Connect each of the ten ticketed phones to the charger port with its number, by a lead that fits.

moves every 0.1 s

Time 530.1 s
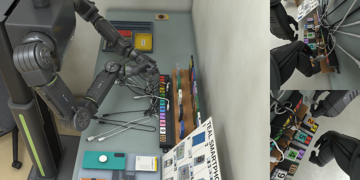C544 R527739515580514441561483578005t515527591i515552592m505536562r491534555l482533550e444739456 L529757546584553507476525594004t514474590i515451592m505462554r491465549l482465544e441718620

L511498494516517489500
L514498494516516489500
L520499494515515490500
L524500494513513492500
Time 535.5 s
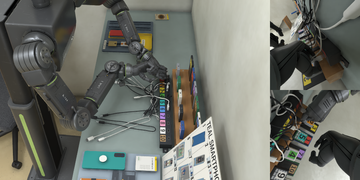C544 R527739515580514441561483578005t515527591i515552592m505536562r491534555l482533550e444739456 L543760542593536495505501600004t514474591i515451593m505462555r492465549l482465544e472698619

L498501499
L498502499
L499502500501501500500
L499502500501500500500
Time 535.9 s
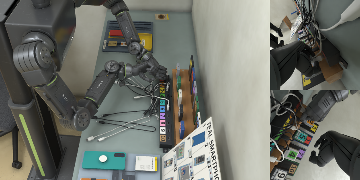C544 R527739515580514441561483578005t515527591i515552592m505536562r491534555l482533550e444739456 L543760542593536495506500600004t514474591i515451593m505462555r492465549l482465544e472698618

L499501500501499500500i501505497
L499501499500498500500t501494498i501506497r500500499
Lt501493497i501507496m500500499
Lm500500498r500499498l500500499
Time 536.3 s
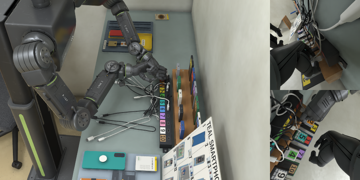C544 R527739515580514441561483578005t515527591i515552592m505536562r491534555l482533550e444739456 L543761542593536496505500600004t513473591i515451593m505462555r492465549l482465544e472699618

Lt502491496i502508495
Li502509495
hold
Lt503484492i503515490m500500501r500500501
